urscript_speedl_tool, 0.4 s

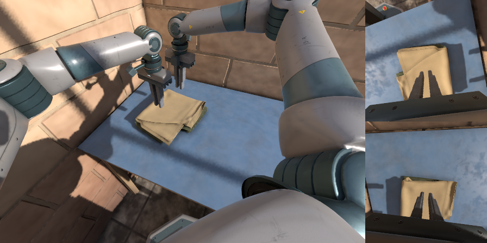R -14 431 615, -1 100 -1, 84 0 -55, 15. L -104 431 480, 1 100 1, -84 0 55, 15. Base. Head -29 49. Camera 569, 0 76 65, 100 0 0

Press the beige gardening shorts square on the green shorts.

speedl(in_tool([0.027, 0.118, 0.015, -0.01, -0.02, 0.00]), a=5) # right
rq_move(240) # right
speedl(in_tool([-0.044, -0.119, 0.015, -0.01, -0.02, 0.00]), a=5) # left
rq_move(240) # left
set_base([0.000, 0.000, 0.000])
set_head([0.00, 0.00])
